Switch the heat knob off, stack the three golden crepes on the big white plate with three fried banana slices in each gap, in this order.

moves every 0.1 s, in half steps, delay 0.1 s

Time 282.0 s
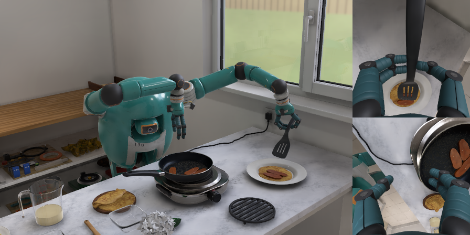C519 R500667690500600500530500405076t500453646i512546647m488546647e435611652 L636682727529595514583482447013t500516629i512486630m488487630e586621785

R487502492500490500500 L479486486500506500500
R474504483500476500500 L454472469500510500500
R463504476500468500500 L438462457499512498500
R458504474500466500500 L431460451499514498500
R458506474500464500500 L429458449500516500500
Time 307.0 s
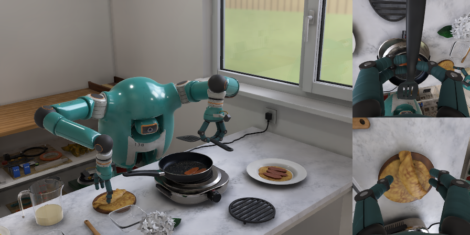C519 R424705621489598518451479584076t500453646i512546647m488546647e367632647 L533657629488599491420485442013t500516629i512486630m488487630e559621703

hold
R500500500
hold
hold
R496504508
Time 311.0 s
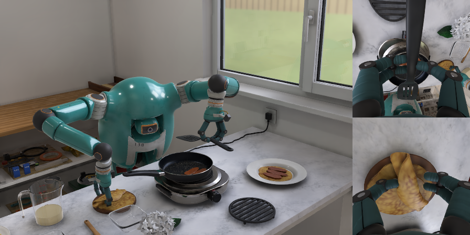C519 R422714625490598518450479584045t500468629i512531630m488531630e365635648 L533657629488599491420485442013t500516629i512486630m488487630e559621703

hold
hold
hold
hold
hold
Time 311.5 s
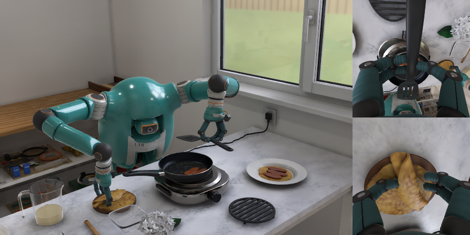C519 R422714625490598518450479584045t500468629i512531630m488531630e365635648 L533657629488599491420485442013t500516629i512486630m488487630e559621703

Rt500500501
hold
hold
hold
hold
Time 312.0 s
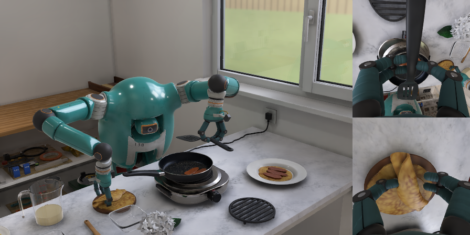C519 R422714625490598518450479584046t500468630i512531630m488531630e365635648 L533657629488599491420485442013t500516629i512486630m488487630e559621703

Rt500500499
hold
hold
hold
hold
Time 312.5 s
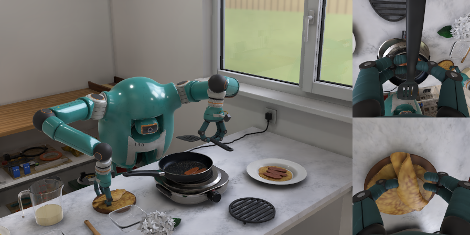C519 R422714625490598518450479584046t500468629i512531630m488531630e365635648 L533657629488599491420485442013t500516629i512486630m488487630e559621703

hold
hold
hold
hold
hold
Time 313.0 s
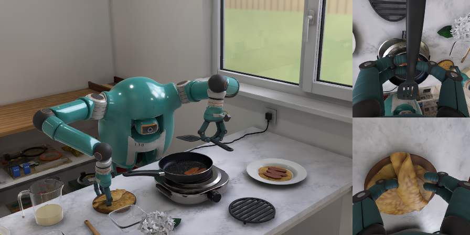C519 R422714625490598518450479584046t500468629i512531630m488531630e365635648 L533657629488599491420485442013t500516629i512486630m488487630e559621703

R502498499508500504500t500502500
R501496497513500508500t500504500i500498500m500498500
R503494495516500510500t500505500i500497500m500497500
R503494495513500506500t500502500i500499500m500499500
R501496497508500504500t500503499i500498500m500498500 Lm500511494
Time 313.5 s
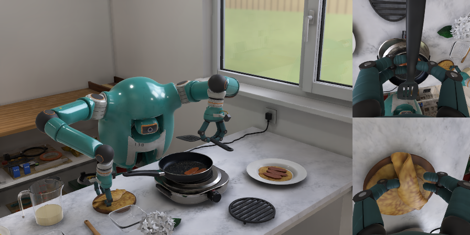C519 R423713624485595527452469582040t500472629i512529630m488529630e370636645 L533657629488599491420485442013t500516629i512486630m488487630e559621703

R501496497505500503500t500504500i500495500m500495500
hold
R501498497i500495500m500492500
R501500497498500501500t500502500i500495500m500495500
R503500497496500499500t500506500i500495500m500495500
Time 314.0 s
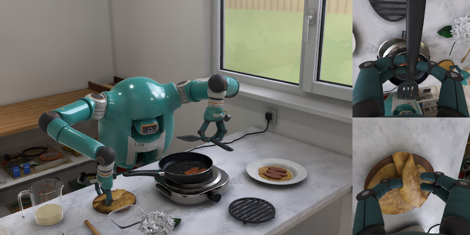C519 R423712623483594530452466581031t500475629i512524630m488523630e372636644 L533657629488599491420485442013t500516629i512486630m488487630e559621703

R501502497495500497500t500508500i500495500m500495500
R501502497494500496500t500506500i500495500
R500502500495500497500i500495500m500495500
R500502500496500499500i500495501m500495501
Rt500502500i500495500
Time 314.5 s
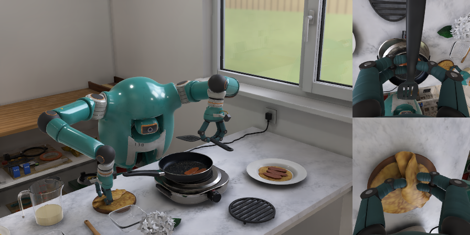C519 R423712623485596525452471583016t500483630i512516630m488516630e370636645 L533657629488599491420485442013t500516629i512486630m488487630e559621703

Rt500503500i500495500m500495500
R500500500504500501500t500504500i500495500m500494500
R500500500507500502500t500504500i500495500
Rt500504500i500495500m500495500
Rt500504500i500495500m500494500
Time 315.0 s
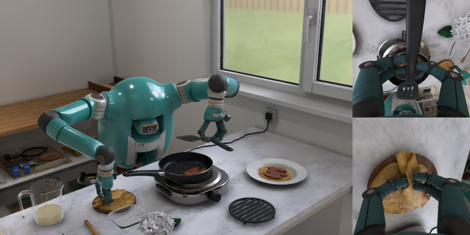C519 R423712623484595527452469582005t500487630i512509631m488509631e371636645 L533657629488599491420485442013t500516629i512486630m488487630e559621703

Rt500504500i500495500m500494500
Rt500505500i500495500m500494500
Rt500505499i500494499m500495499
Rt500501499i500497500m500498499
Rt500503497i500497498m500496497
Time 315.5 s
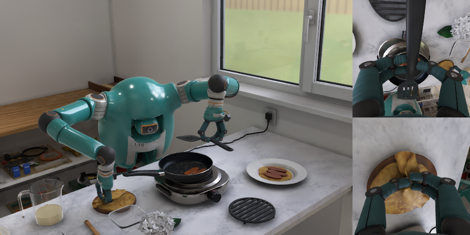C519 R423712623484595527452468582000t500491631i512504632m488504633e371636645 L533657629488599491420485442013t500516629i512486630m488487630e559621703

Rt500506496i500496497m500494496
Rt500507496i500495497m500493496
Ri500495497
hold
hold
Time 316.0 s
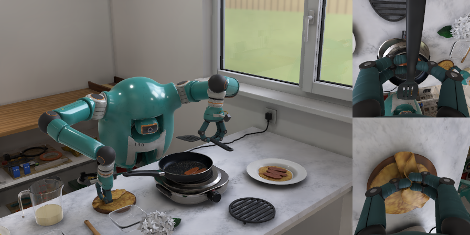C519 R423712623484595527452468582000t500491630i512503631m488503632e371636645 L533657629488599491420485442013t500516629i512486630m488487630e559621703

hold
hold
hold
hold
hold
